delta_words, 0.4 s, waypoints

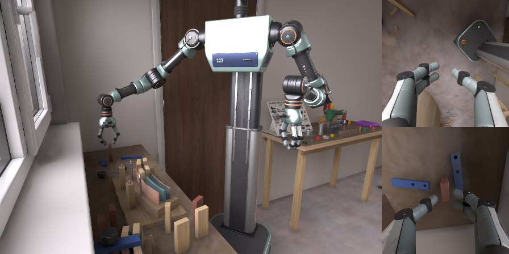R -462 409 1276, 0 100 0, -95 0 -32, 29, tips 0 -24 146, 12 22 147, -12 23 147. L 389 303 900, 0 100 0, -23 -1 97, 23, tips 0 21 145, 12 -19 146, -12 -19 146. Base. Camera 1320, 0 25 97, 100 1 0

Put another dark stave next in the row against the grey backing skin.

R down 11 near 1 tipaway 0 close 6t500503500i500498500m500498500 L right 0 open 1t500501500i500500500m500500500 B500500500
